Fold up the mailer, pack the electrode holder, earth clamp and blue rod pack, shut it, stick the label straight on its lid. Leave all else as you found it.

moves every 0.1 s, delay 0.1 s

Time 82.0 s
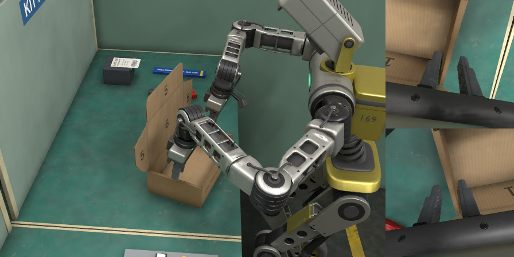C537 R524728560484598507463500407026e551677626 L498728498484599506461500408027e553684440

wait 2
R499498526500501500540 L516491492500500498500
R499495552500502500540 L533482483499500496500
R500493562500502500540 L545484479498500495500
R500494561500501500520 L550492476497500494500
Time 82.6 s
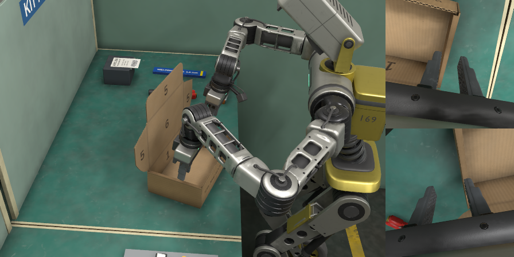C537 R524727571484598507462500408059e555677636 L505724494487599506461500408027e557682436

R499495560500501499500 L552496474497500494500
R497495558500504499500 L552496475498500494500
R492497547499517498500 L550496476498500494500
R487500534497532497500 L543496479498500494500
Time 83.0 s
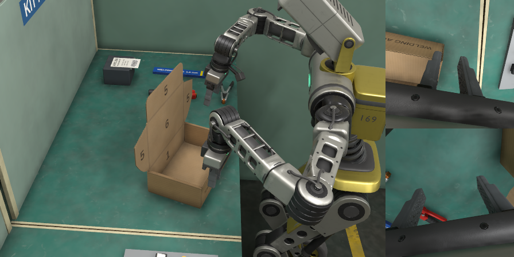C537 R525724598485599506459499409079e568676657 L527721483495600502462500408027e575679427

R483502526496541496500 L525498488
R480503523496544496500 L509500496
R479503521496545496500
R480503521495545497500
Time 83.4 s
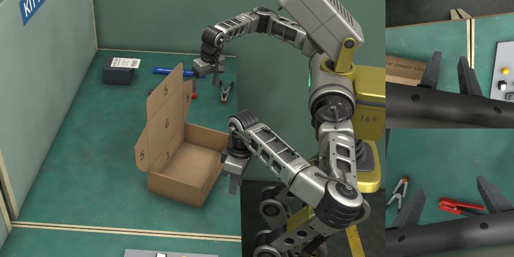C537 R518725611494600507416498446079e571678659 L538720477500600500462500408027e586676424

R480503521494545499500
R479503521494545501500
R479502521494546501500
R479502520494546502500
